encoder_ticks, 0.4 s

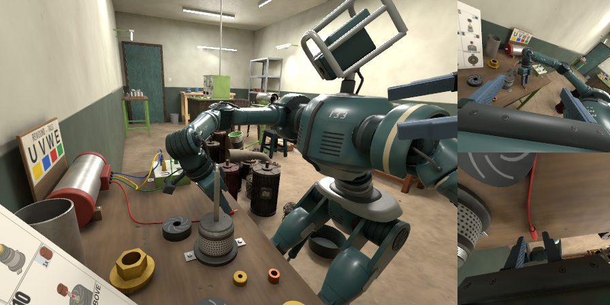R joints 92 0 -96 58 -62 105 53, 437 19 38, -49 -5 -87, 12 -99 0, 34. L joints 10 61 57 127 -53 87 13, 291 304 322, 55 -79 -27, -72 -62 33, 110. Torso joints 253. Base. Camera 630 485 348, -38 -87 -31, -92 39 3
3095,2051,959,2704,1345,3239,2648,34,2162,2738,2691,3490,1440,3035,2197,110,253,0,0,2048

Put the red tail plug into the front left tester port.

3075,2070,950,2753,1335,3208,2668,25,2162,2738,2691,3490,1439,3035,2197,110,253,0,0,2048
